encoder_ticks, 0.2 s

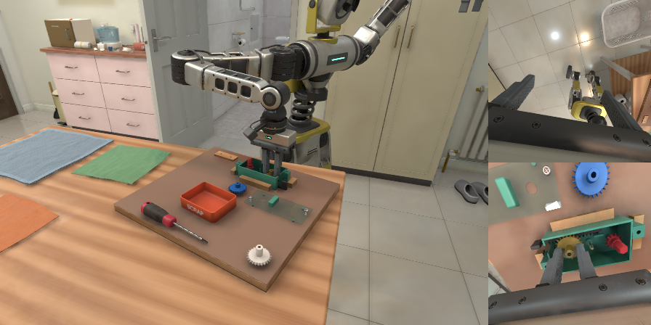R joints 84 113 -91 133 -93 83 -86, 227 -427 986, 0 0 -100, -96 -27 0, 23. L joints -20 146 49 72 139 -113 28, 386 265 1375, 0 0 -100, 0 -100 0, 110. Torso joints 466. Base. Camera 733 -957 1400, -67 57 -47, 65 76 0
3001,3335,1008,3557,989,2997,1067,23,1815,3713,2609,2867,3628,757,2366,110,466,0,0,2048

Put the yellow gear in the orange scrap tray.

2998,3335,1004,3556,985,2990,1067,23,1815,3713,2609,2868,3628,757,2366,110,466,0,0,2048
